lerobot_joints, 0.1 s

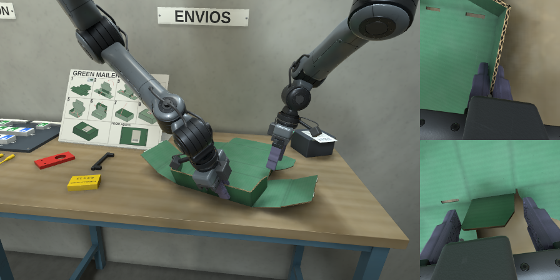R joints 50 29 -85 60 -60 -12 26, 460 -210 58, -10 15 -98, 99 -3 -10, 84. L joints 37 3 -118 80 -2 -60 30, 256 -122 33, 43 -25 -87, -89 2 -45, 7. Torso joints 718. Base. Camera -318 -326 435, 84 37 -38, 42 -91 3
{"right_j1.pos": 50.3, "right_j2.pos": 29.1, "right_j3.pos": -84.7, "right_j4.pos": 60.1, "right_j5.pos": -60.4, "right_j6.pos": -11.6, "right_j7.pos": 25.8, "right_grip.pos": 89, "left_j1.pos": 37.0, "left_j2.pos": 2.6, "left_j3.pos": -117.8, "left_j4.pos": 79.7, "left_j5.pos": -2.2, "left_j6.pos": -59.6, "left_j7.pos": 29.7, "left_grip.pos": 8, "t1.pos": 718.4, "forward.pos": 0.0, "left.pos": 0.0, "turn_left.pos": 0.0}

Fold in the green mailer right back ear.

{"right_j1.pos": 50.6, "right_j2.pos": 30.4, "right_j3.pos": -86.7, "right_j4.pos": 63.1, "right_j5.pos": -59.4, "right_j6.pos": -11.4, "right_j7.pos": 28.0, "right_grip.pos": 89, "left_j1.pos": 36.8, "left_j2.pos": 2.7, "left_j3.pos": -117.0, "left_j4.pos": 79.3, "left_j5.pos": -2.9, "left_j6.pos": -59.0, "left_j7.pos": 29.7, "left_grip.pos": 0, "t1.pos": 718.9, "forward.pos": 0.0, "left.pos": 0.0, "turn_left.pos": 0.0}
